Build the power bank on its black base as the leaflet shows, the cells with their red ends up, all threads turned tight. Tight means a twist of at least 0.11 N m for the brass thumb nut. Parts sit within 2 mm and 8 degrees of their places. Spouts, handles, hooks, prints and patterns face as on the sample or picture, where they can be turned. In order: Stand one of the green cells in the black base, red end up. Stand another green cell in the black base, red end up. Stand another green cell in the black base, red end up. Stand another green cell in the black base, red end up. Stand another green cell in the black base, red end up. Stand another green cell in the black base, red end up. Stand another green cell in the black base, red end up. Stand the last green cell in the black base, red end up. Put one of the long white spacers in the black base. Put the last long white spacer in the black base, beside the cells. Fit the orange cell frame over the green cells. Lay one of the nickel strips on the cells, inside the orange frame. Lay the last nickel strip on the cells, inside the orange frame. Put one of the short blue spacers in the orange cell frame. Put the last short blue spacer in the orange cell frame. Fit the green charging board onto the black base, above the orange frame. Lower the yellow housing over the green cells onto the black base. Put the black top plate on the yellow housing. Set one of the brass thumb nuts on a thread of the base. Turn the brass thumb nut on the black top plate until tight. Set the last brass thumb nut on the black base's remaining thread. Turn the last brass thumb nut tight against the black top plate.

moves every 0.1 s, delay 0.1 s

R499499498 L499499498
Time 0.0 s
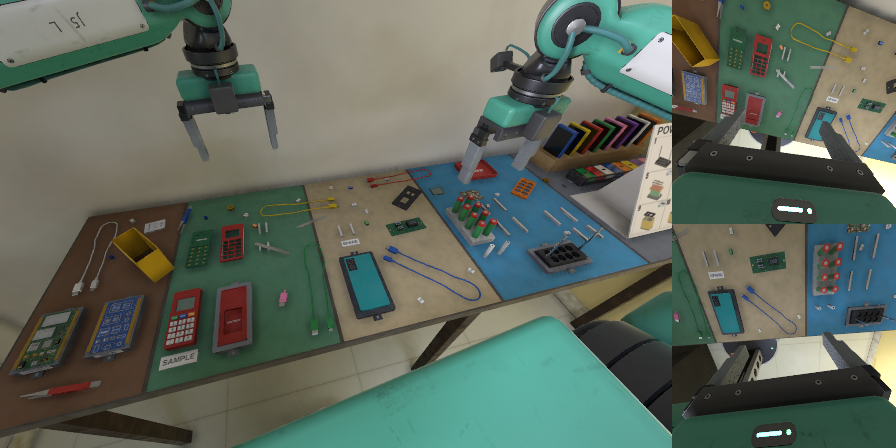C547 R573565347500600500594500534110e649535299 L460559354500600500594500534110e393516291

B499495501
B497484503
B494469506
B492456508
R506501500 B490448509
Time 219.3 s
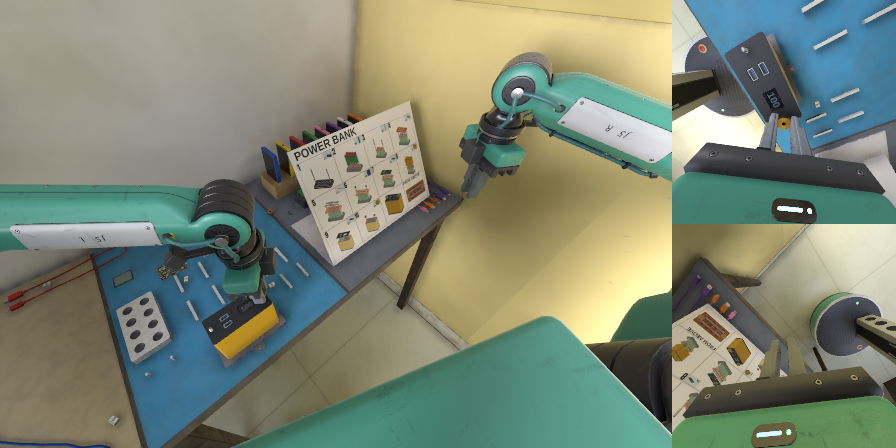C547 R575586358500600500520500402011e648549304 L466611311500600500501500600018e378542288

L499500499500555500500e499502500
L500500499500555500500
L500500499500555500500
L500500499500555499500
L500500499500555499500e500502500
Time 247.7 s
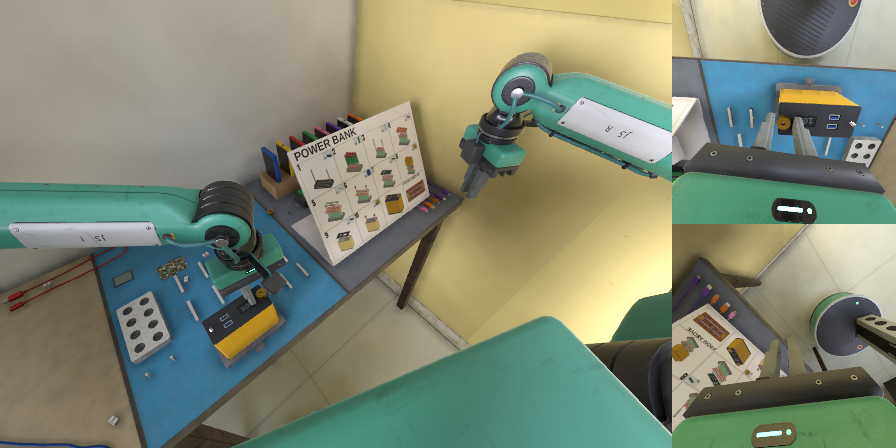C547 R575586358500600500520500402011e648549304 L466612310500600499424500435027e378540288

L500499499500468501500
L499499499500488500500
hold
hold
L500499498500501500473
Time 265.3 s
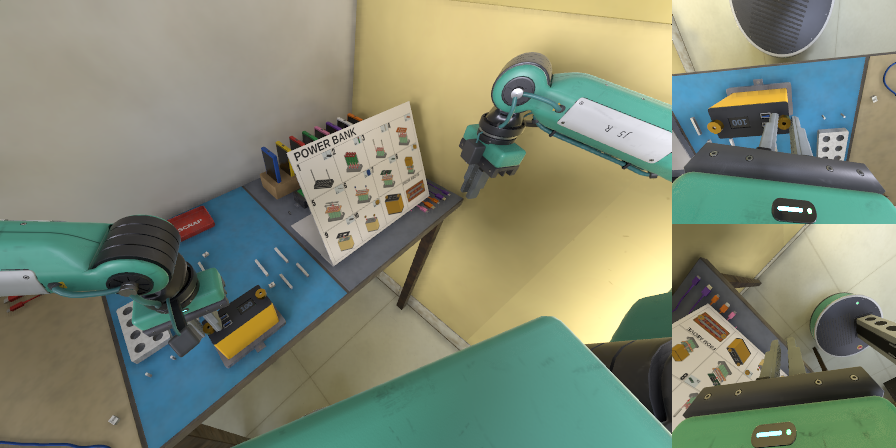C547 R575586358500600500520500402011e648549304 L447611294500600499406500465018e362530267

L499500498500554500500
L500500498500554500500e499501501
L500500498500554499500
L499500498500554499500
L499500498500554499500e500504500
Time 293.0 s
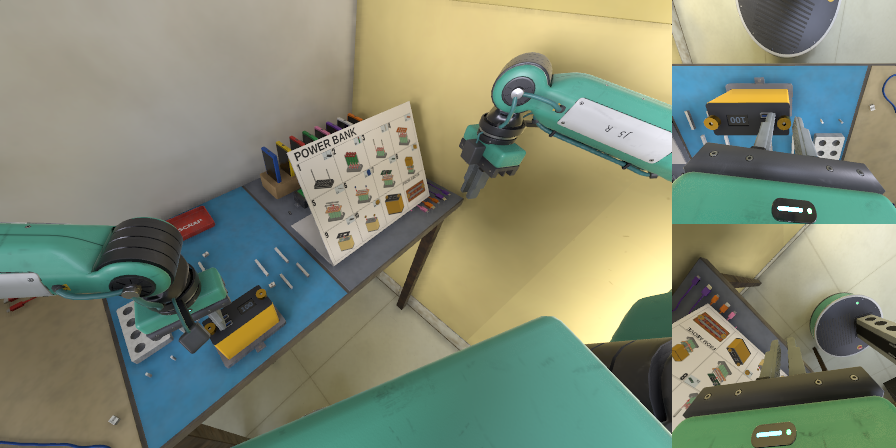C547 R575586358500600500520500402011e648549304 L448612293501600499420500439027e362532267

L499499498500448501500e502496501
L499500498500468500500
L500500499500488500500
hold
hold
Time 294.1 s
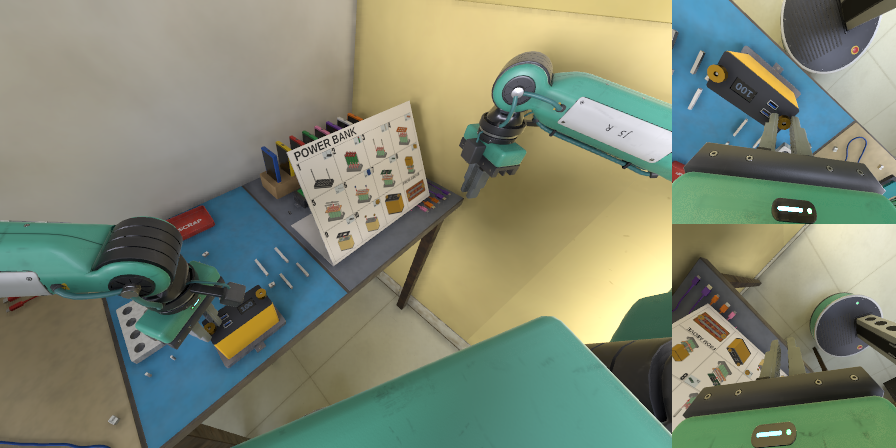C547 R575586358500600500520500402011e648549304 L448611294500600500469500405018e363530267

L500499498500529500500
L500499499500541499500e500501500
L500499499500547499500
L500499499500550499500
L500499499501551499500e499502499
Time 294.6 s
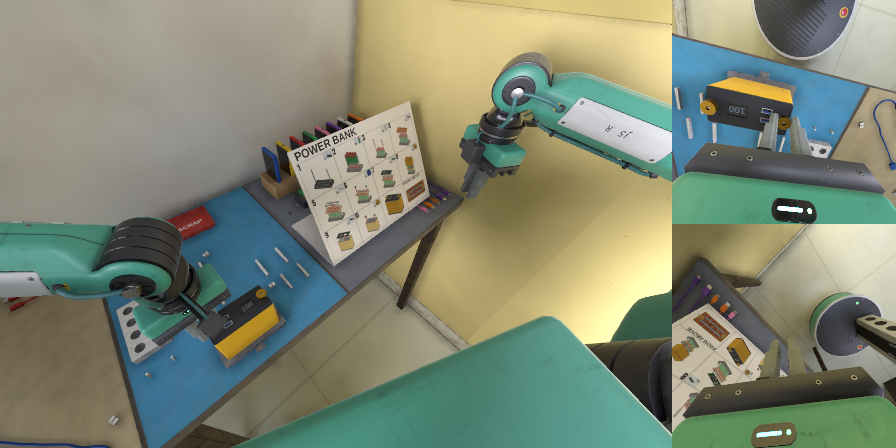C547 R575586358500600500520500402011e648549304 L448612293500600499423500436018e363531268

L500499498501551499500
L500499498501551500500
L500499498500551500500e498504500
L500499499500551499500
L500499499500551499500e499500499
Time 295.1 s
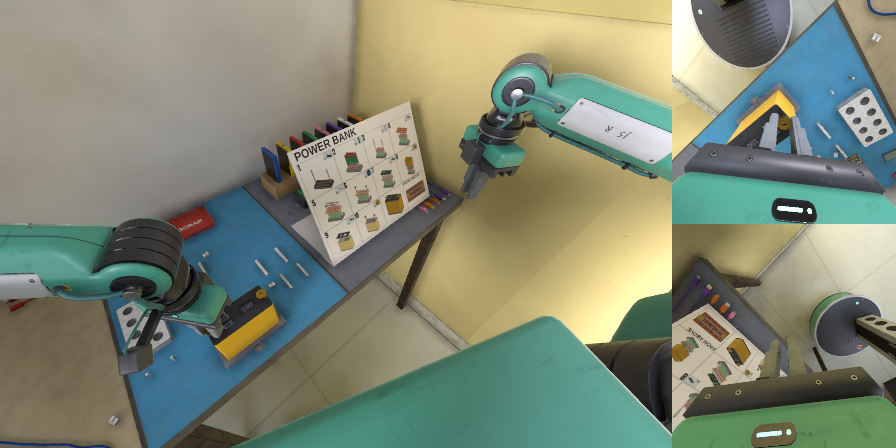C547 R575586358500600500520500402011e648549304 L448612293500600499403500525018e362533268

L500499498500551499500
L500499498500551499500
L500499498500551499500e500503500
L500499498500551499500
L500499498500551499500
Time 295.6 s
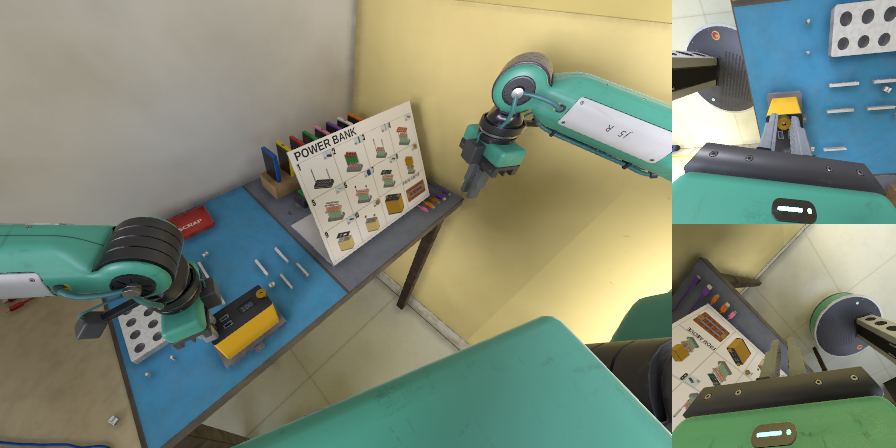C547 R575586358500600500520500402011e648549304 L448612293500600499464501593018e362533268

L500499498500551500500e498502500
L500499498500551500500
L500499498500551499500e499500499
L499499498500551499500
L499499498500551499500
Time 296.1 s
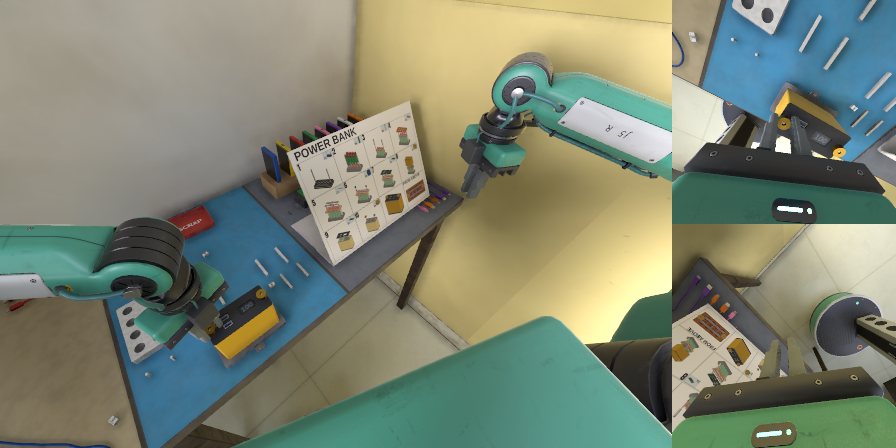C547 R575586358500600500520500402011e648549304 L448612293500600499555501584018e362534268

L499499498500551500500e499502500
L499499499500551500500
L499499499500548500500
L499499498500530499500
L499499498501511499500
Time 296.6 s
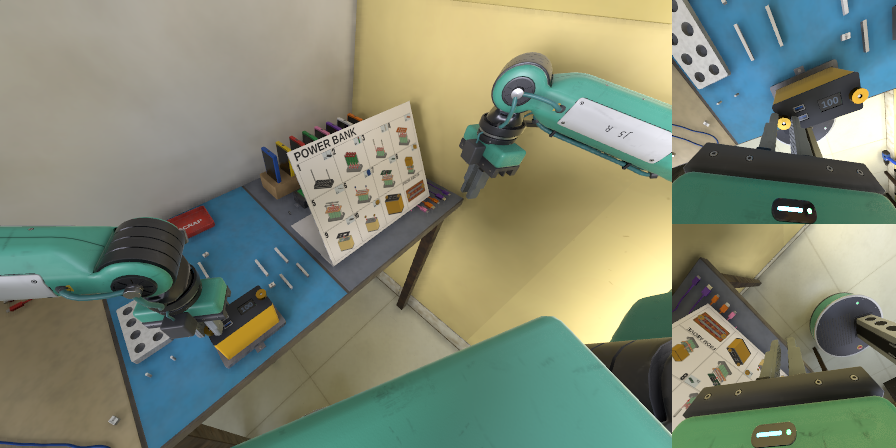C547 R575586358500600500520500402011e648549304 L448612293499600499600501506018e361536268

hold
L500499498500500500500
hold
L499499498500502500500e501497500
L499499498500514500500e501497500
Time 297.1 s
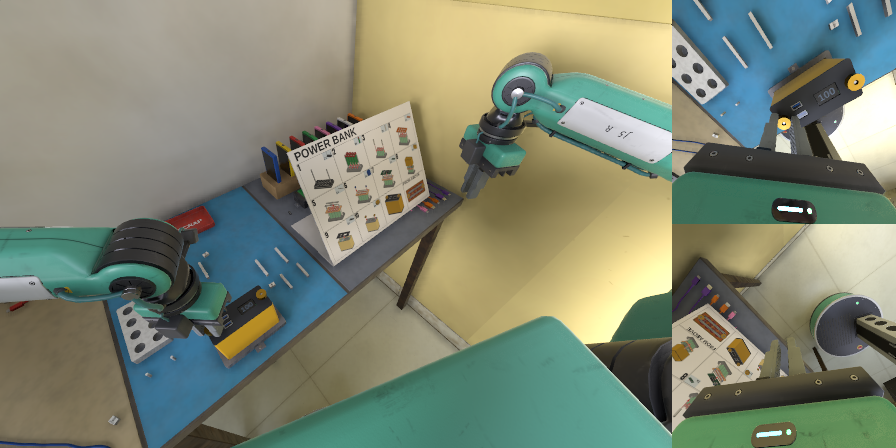C547 R575586358500600500520500402011e648549304 L448612293500600500600500496018e361536268

L499499498500526500500
L499499498500527500500
L499499498500520500500
L499499498500511500500
hold
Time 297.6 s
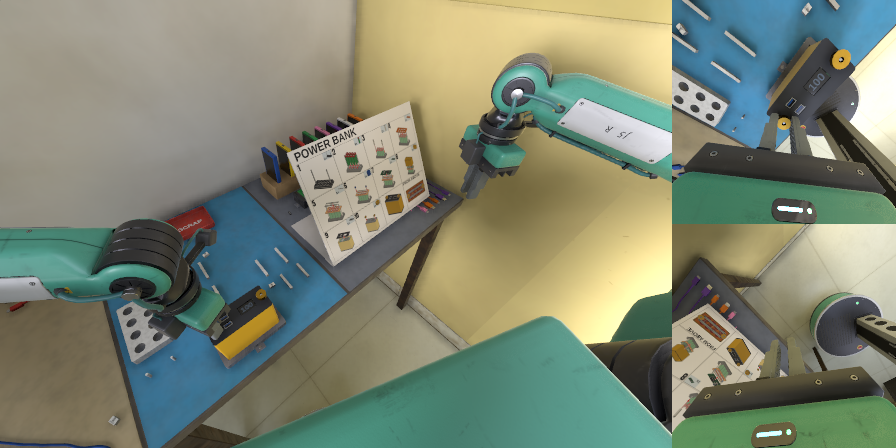C547 R575586358500600500520500402011e648549303 L448612293500600500592500462018e361536267

hold
L499499498500514500500
L499499498500528500500e501498500
L499499498500528500500
L499499498500520500500
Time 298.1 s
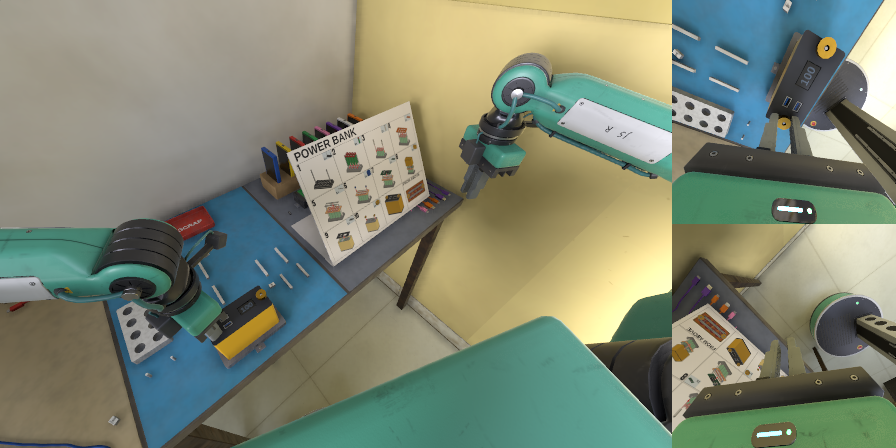C547 R575586358500600500520500402011e648549303 L448612293500600500581500441018e361536267

L499499498500511500500
hold
hold
L499499498500500500510
L499499498500500500509
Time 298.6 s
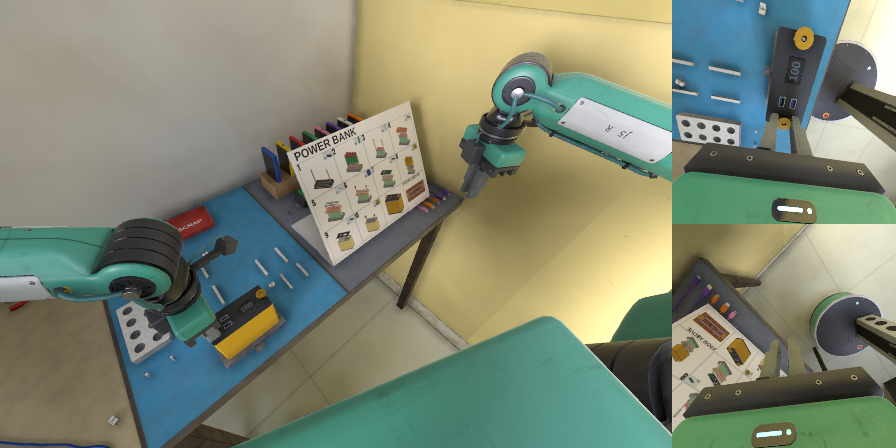C547 R575586358500600500520500402011e648549304 L448612293500600500568500427018e361536267

hold
L500499499
L500499500500497500500
L500499499500485500500
L499500499500472500500
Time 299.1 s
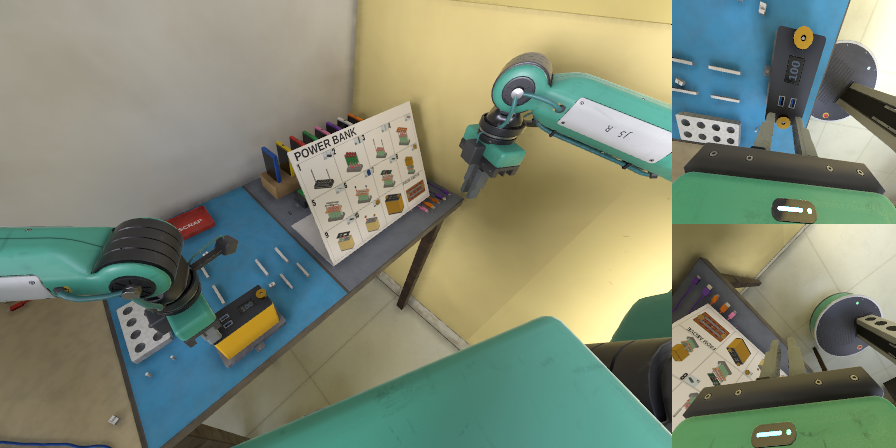C547 R575586358500600500520500402011e648549304 L448612293500600500569500428027e361536268

L499500498500463500500e501499500
L499499499500458500500
L500499499500456500500
L500500499500456500500e502497501
L500500498500456500500
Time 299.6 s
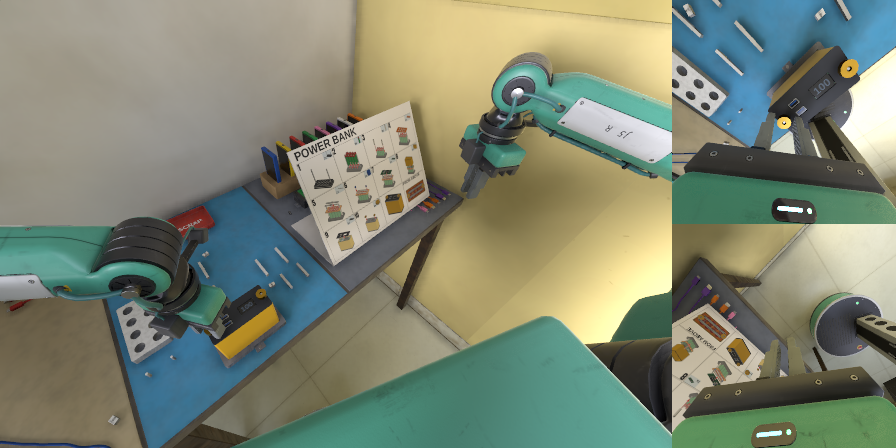C547 R575586358500600500520500402011e648549304 L448612293500600499599500486027e361536268

L500499499500456500500
L500499499500456500500
L499499499500459500500
L499500498500474500500e501498500
hold
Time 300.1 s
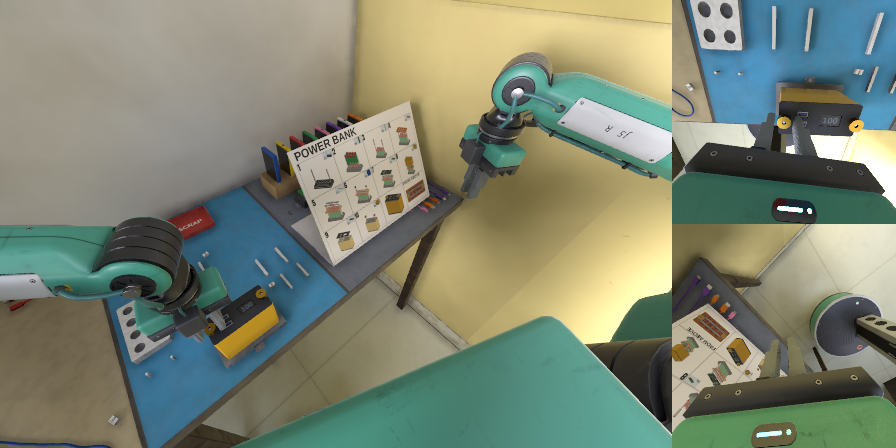C547 R575586358500600500520500402011e648549304 L448612293500600499579501562027e361536268

L500499499
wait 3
L499499499500500500473
hold
hold
L500500499
hold
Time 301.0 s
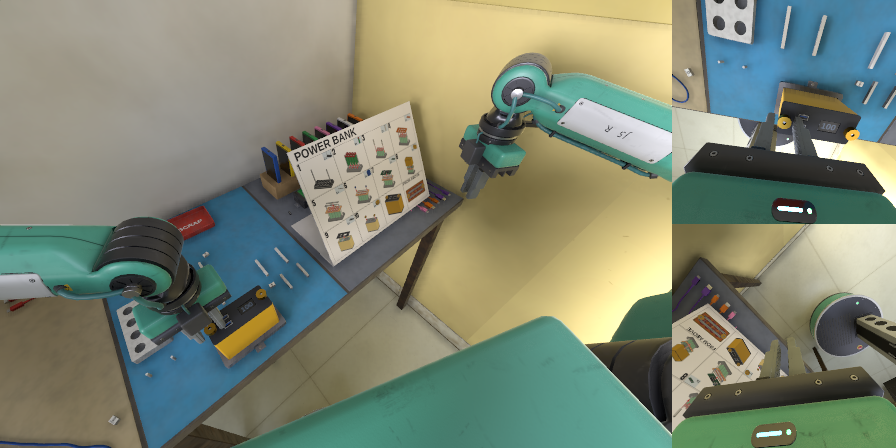C547 R575586358500600500520500402011e648549304 L448612293500600499573501568027e362535268

hold
hold
hold
L499499498500508500500
L499499498501521500500
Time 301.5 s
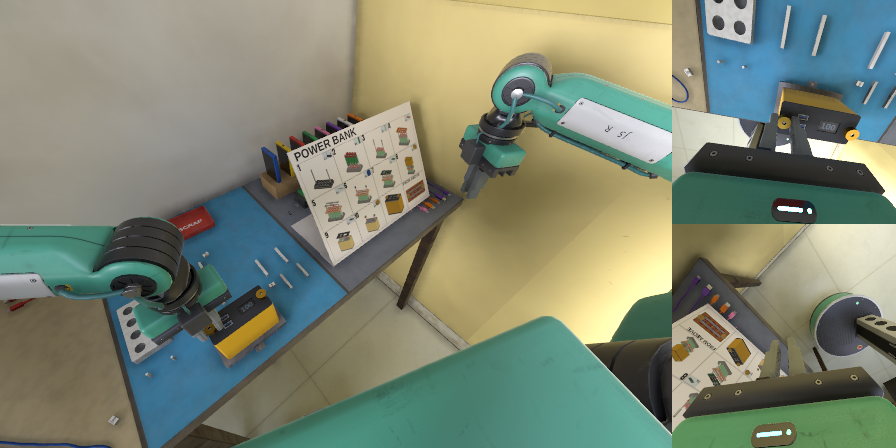C547 R575586358500600500520500402011e648549304 L448612293500600499574501567018e362535268

L499499498501533500500
L499499498500539500500e500501500
L499499499500541500500
L499499499500541500500
L500499499500541500500e500501501
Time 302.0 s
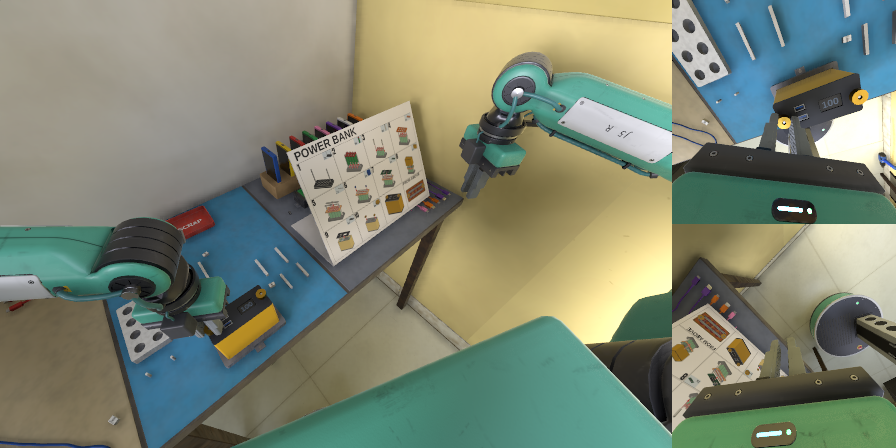C547 R575586358500600500520500402011e648549304 L447612293500600500600500510018e361535268

L500499498500542500500
L500499498500533500500
L500500499500517500500
hold
hold
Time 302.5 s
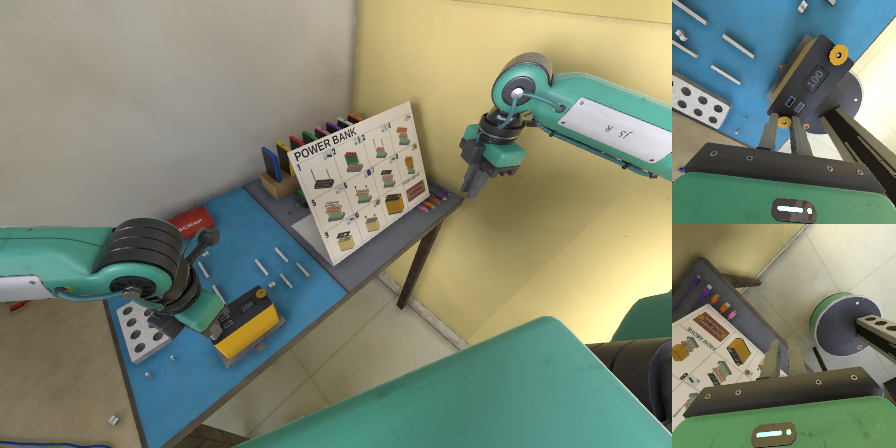C547 R575586358500600500520500402011e648549304 L447612293499600500591501459018e361536268

L500499499500500499510
L500499499500500499509
hold
L500500498
L500500498500498500500
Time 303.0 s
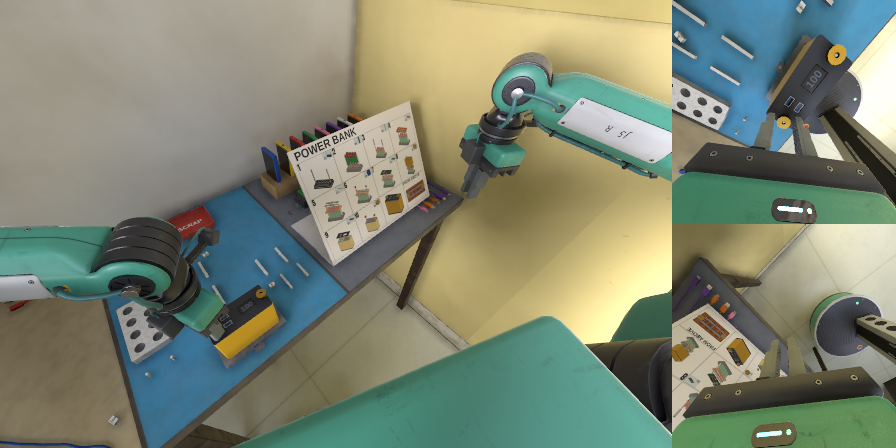C547 R575586358500600500520500402011e648549304 L447612293500600499591500458027e361537267

L499500499500492500500e501496500
L499499499500483500500
L499499499500469500500
L499499498500457500500
L499500499500451501500e500499501
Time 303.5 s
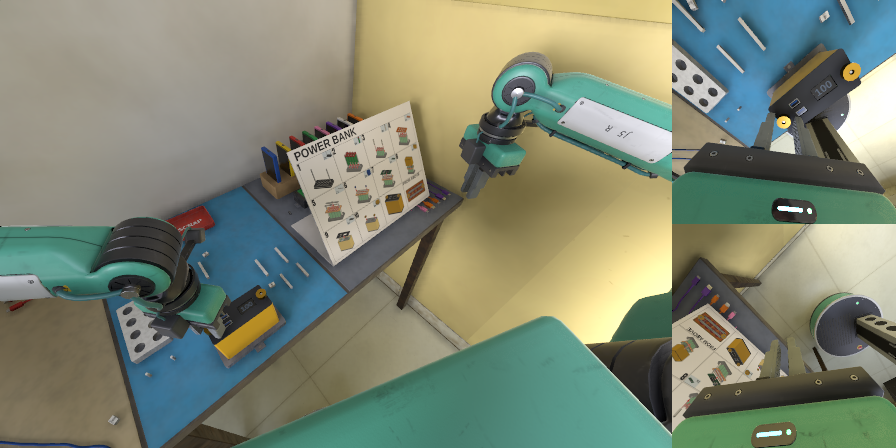C547 R575586358500600500520500402011e648549304 L447612293500600499600500492027e361536267

L500500499500450501500
L500499499500451500500e501497500
L500499498500451500500
L500499498500450500500
L500500499500450500500e500498500
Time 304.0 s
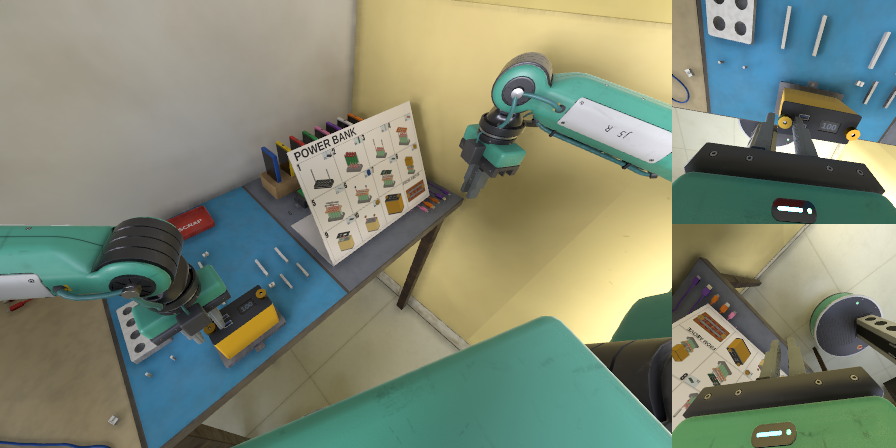C547 R575586358500600500520500402011e648549304 L448612293500600499567501574027e361535268

L499500499500451500500
L500499499500451500500
L500499499500450500500e501498500
L499499499500454500500
L499500499500471500500
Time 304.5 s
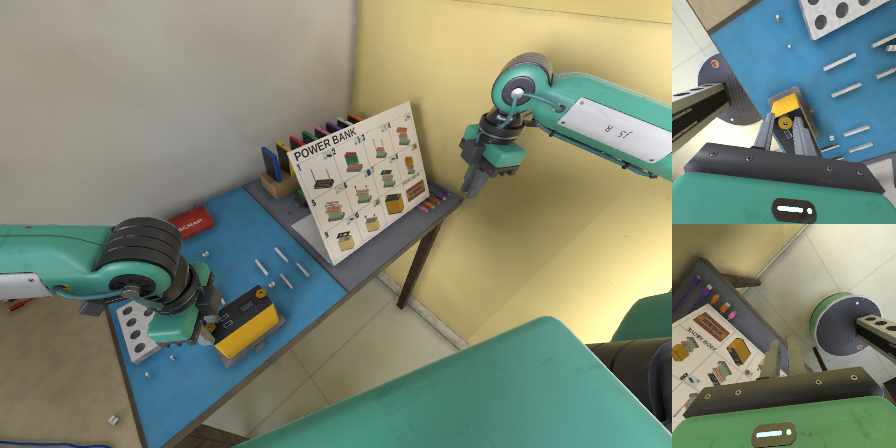C547 R575586358500600500520500402011e648549304 L448612293500600499482501598027e362534267

hold
hold
hold
L500499499500500500473
hold
hold
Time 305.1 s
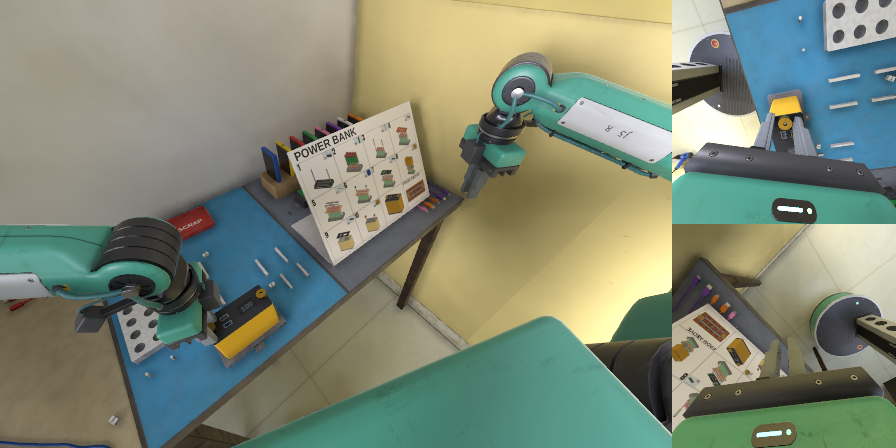C547 R575586358500600500520500402011e648549304 L448612293501600499465501594022e362534267

hold
L499499498500508500500
L499499498501522500500
L500499498501534500500e501500501
L500499498500542500500
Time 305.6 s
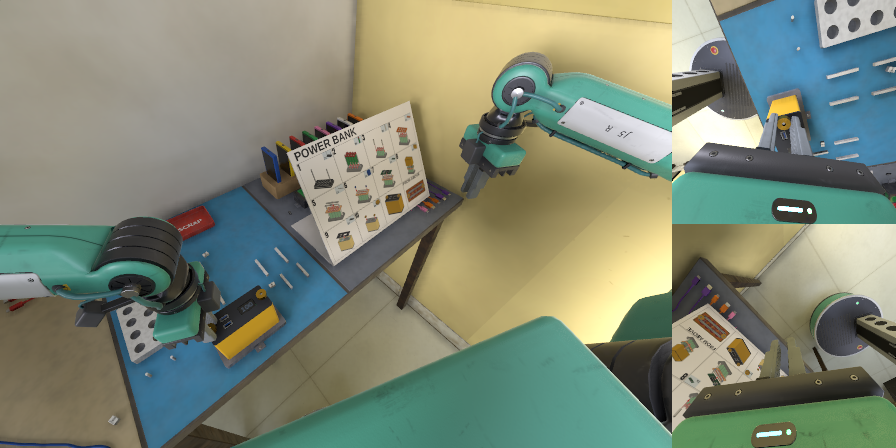C547 R575586358500600500520500402011e648549304 L447612293500600499479501598019e361534267

L500499498500545500500
L500499498500546500500e499501500
L499500498500546500500
L499500498500546500500
L499499498499546500500e500503501
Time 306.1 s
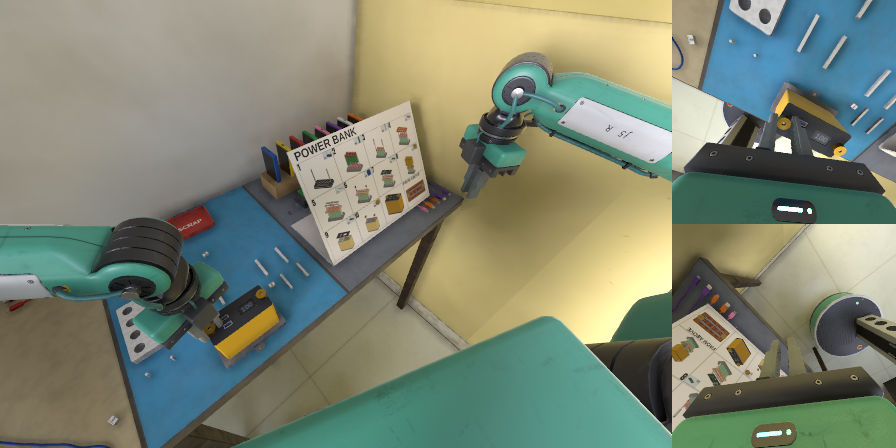C547 R575586358500600500520500402011e648549304 L448612293500600500556500583019e362534267

L499499498499546500500
L499500498500546500500e499501500
L499500498501546500500
L499500499500536500500
L499499499500518500500
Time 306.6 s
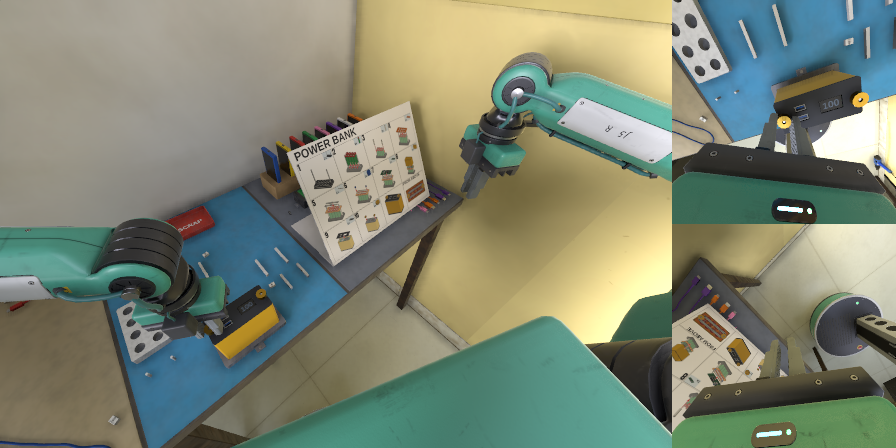C547 R575586358500600500520500402011e648549304 L447612293500600500599500513019e361536268

hold
L500499499500501500500
hold
hold
L499499499500507500500e499498499
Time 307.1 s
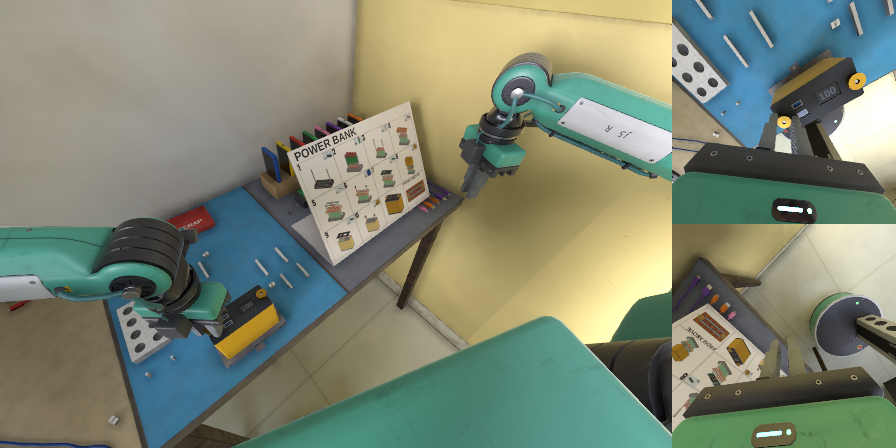C547 R575586358500600500520500402011e648549304 L448612293499600499600500496019e361536268

L499499499500513500500
L500499499500510500500
hold
hold
L500500499501500500510
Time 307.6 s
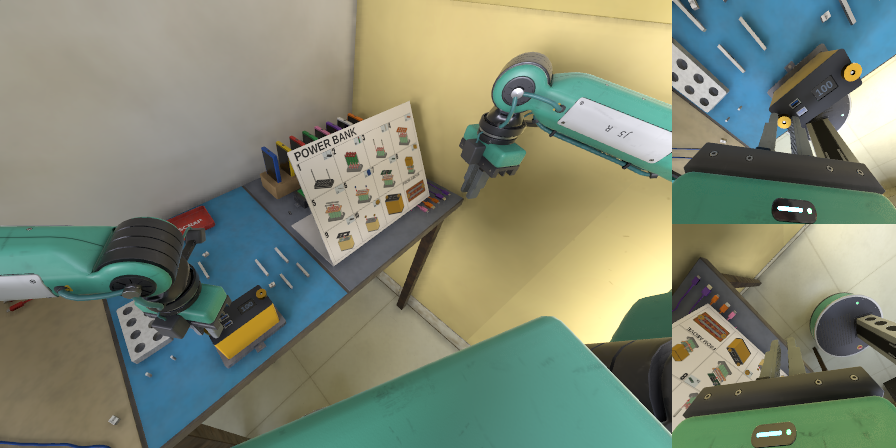C547 R575586358500600500520500402011e648549304 L448612293499600499599500484019e361536268

L499500499501500500508
hold
hold
L500497498
L500489498
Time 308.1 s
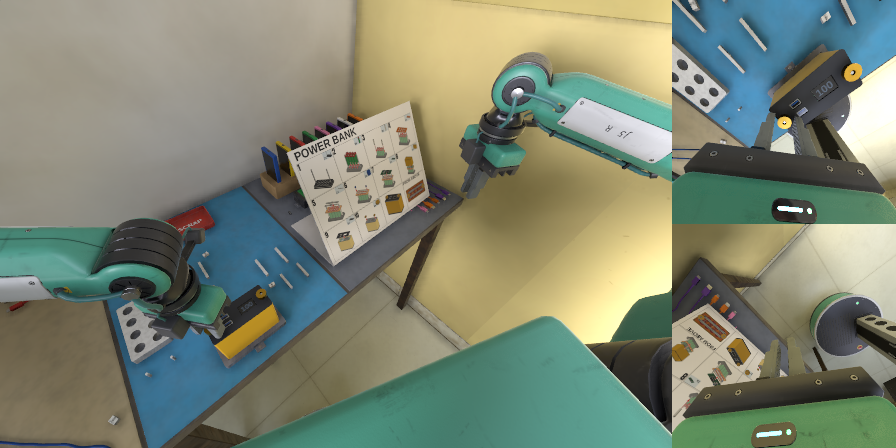C547 R575586358500600500520500402011e648549304 L447612293499600500599501484027e361536268

L498480498
L490472496e492485482
L481468492e486485470
L468471488e479492456
L459478485e475501446
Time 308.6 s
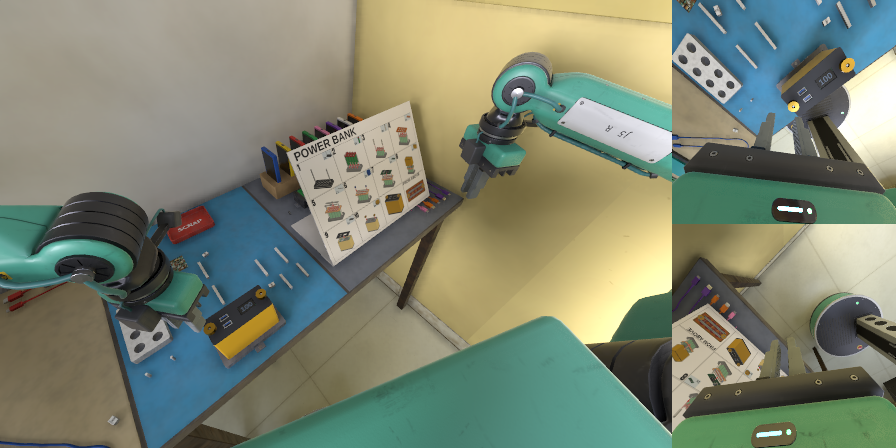C547 R575586358500600500520500402011e648549304 L442599291499600500599501484027e358530260

L455481483e476506441
L455482484e480509441
L458484485e485512446
L463488486e490511453
L476499491
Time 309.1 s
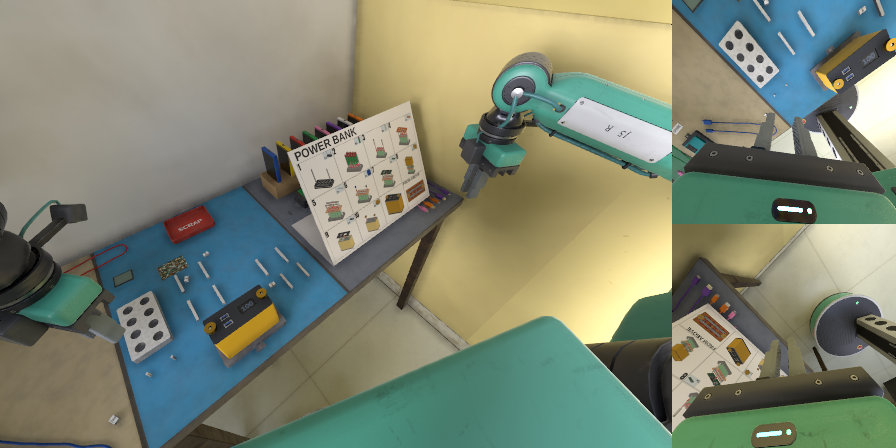C547 R575586358500600500520500402011e648549304 L419590283500600500599500484027e347533229

L489508496
L496508499
hold
hold
hold
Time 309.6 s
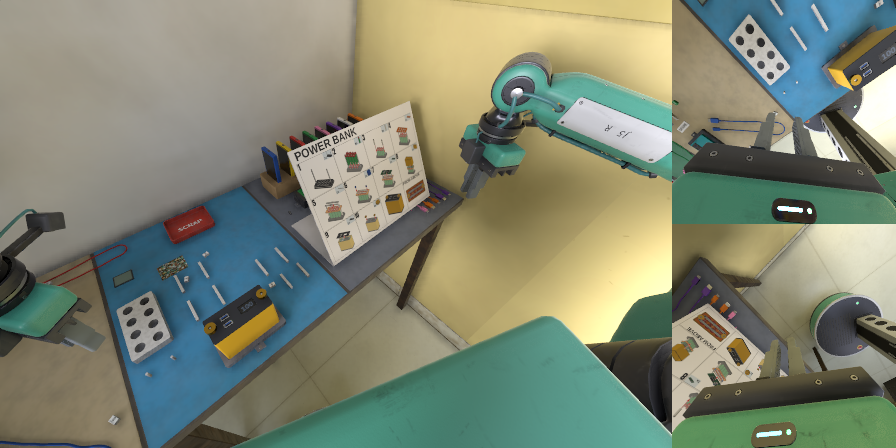C547 R575586358500600500520500402011e648549304 L414592282500600500599500484027e345537220

hold
hold
hold
hold
hold
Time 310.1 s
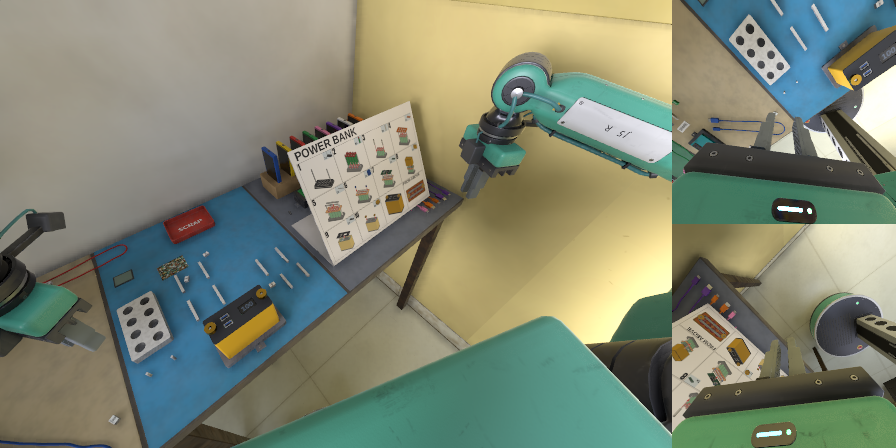C547 R575586358500600500520500402011e648549304 L414592282499600500599500484027e345537221

hold
hold
hold
hold
hold
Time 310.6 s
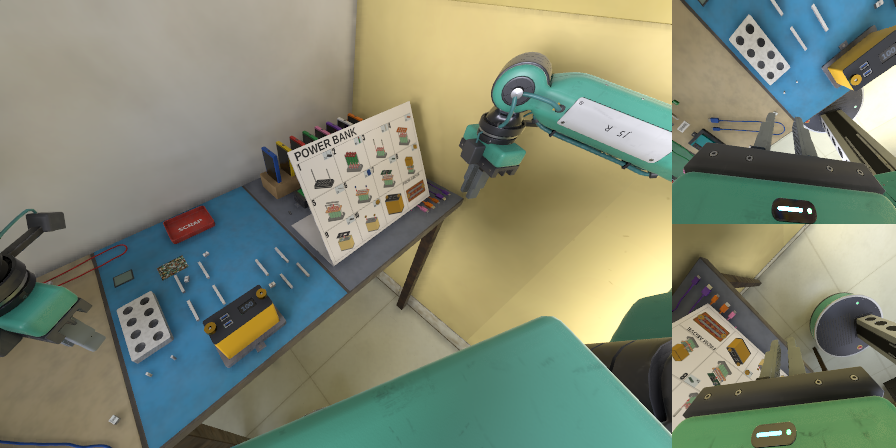C547 R575586358500600500520500402011e648549304 L414592282499600500599500484027e345537221

done
